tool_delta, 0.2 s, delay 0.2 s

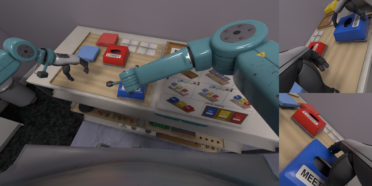R -35 491 358, -4 99 10, 14 -9 99, 96, tips 16 -22 117, 21 116 119, 4 116 120. L -295 442 369, 0 100 0, -72 0 -69, 59, tips 14 -4 124, 21 -78 125, 4 -78 125. Base. Camera 564, 0 86 51, 100 0 0

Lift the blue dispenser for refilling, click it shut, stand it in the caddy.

R502504478511494500500t499505501i499492503m500496500 L500500500500500500501t500501500i500500500 B500500500
